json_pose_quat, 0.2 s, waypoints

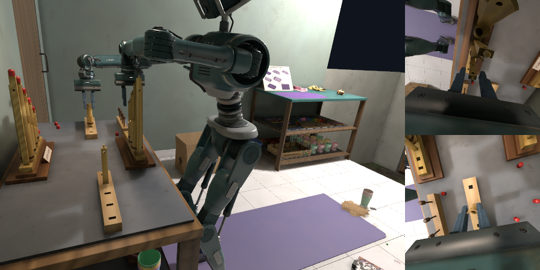R 550 -278 140, 0 34 -94, 100 1 0, 20. L 397 -58 204, 0 0 -100, 100 1 0, 31. Base. Camera 563 1011 456, -40 -85 -33, -91 40 8
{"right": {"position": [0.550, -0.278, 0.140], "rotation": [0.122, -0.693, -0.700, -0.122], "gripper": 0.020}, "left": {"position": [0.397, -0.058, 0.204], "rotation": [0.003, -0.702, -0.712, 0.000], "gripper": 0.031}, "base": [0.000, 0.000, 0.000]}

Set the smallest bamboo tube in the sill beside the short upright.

{"right": {"position": [0.547, -0.275, 0.162], "rotation": [0.121, -0.693, -0.700, -0.123], "gripper": 0.000}, "left": {"position": [0.402, -0.055, 0.235], "rotation": [0.002, -0.702, -0.712, -0.001], "gripper": 0.034}}
